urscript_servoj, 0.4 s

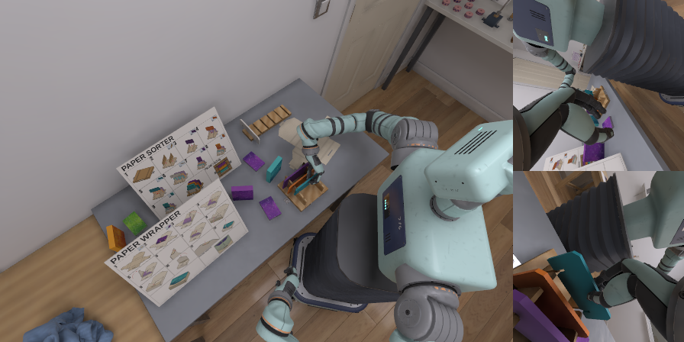R joints 3 47 -12 121 132 -113 -71, 269 -209 116, 21 37 -91, -75 66 9, 0, tips 13 33 105, 21 45 106, 5 46 105. L joints 25 69 -31 122 -90 76 66, 329 183 192, 27 -32 -91, 58 81 -11, 26, tips 13 -20 104, 20 -58 106, 6 -59 105. Torso joints 337. Base. Camera 400 288 1107, 8 -45 -89, -98 -18 1
servoj([0.0552, 0.8213, -0.2028, 2.1035, 2.2986, -1.9673, -1.2427]) # right
rq_move(254) # right
set_thumb([0.013, 0.033, 0.105]) # right
set_index([0.021, 0.045, 0.106]) # right
set_middle([0.005, 0.046, 0.105]) # right
servoj([0.4437, 1.2028, -0.5353, 2.1349, -1.5789, 1.3330, 1.1544]) # left
rq_move(172) # left
set_thumb([0.013, -0.020, 0.104]) # left
set_index([0.020, -0.058, 0.106]) # left
set_middle([0.006, -0.059, 0.105]) # left
set_torso([0.337])
set_base([0.000, 0.000, 0.0000])

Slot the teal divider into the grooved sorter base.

servoj([0.0472, 0.8040, -0.2105, 2.0833, 2.2762, -1.9691, -1.2660]) # right
rq_move(255) # right
set_thumb([0.017, 0.054, 0.095]) # right
set_index([0.018, 0.033, 0.102]) # right
set_middle([0.004, 0.037, 0.100]) # right
set_thumb([0.013, -0.019, 0.104]) # left
set_base([0.000, 0.000, 0.0002])
